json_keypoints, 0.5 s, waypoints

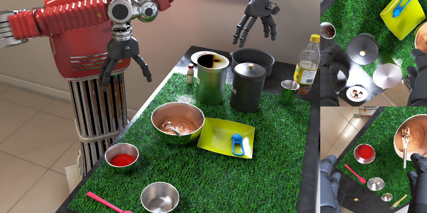R 470 28 1135, 0 0 -100, 0 100 0, 126, tips 18 -74 147, 18 74 147, -18 74 147, -18 -74 147. L 415 540 1163, 9 -3 -100, 9 -100 4, 126, tips 18 74 147, 18 -74 147, -18 -74 147, -18 74 147. Camera 1340 -186 1690, -75 29 -60, 36 93 -1
{"right": {"points": [470.3, 27.8, 1254.8, 470.1, -45.2, 1134.8, 470.0, 100.9, 1134.9], "thumb": [18.4, -73.8, 146.7], "index": [18.4, 73.6, 146.7], "middle": [-18.4, 73.6, 146.7], "ring": [-18.4, -73.6, 146.7]}, "left": {"points": [404.0, 543.6, 1282.7, 421.9, 467.5, 1165.9, 408.8, 613.0, 1160.7], "thumb": [18.4, 74.0, 146.6], "index": [18.4, -74.1, 146.5], "middle": [-18.4, -74.1, 146.5], "ring": [-18.4, 74.1, 146.5]}}

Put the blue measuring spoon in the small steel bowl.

{"right": {"points": [470.5, 28.0, 1254.4, 470.5, -45.0, 1134.4, 470.2, 101.1, 1134.5]}, "left": {"points": [374.8, 580.0, 1258.6, 400.5, 499.3, 1146.4, 385.4, 644.1, 1134.1]}}
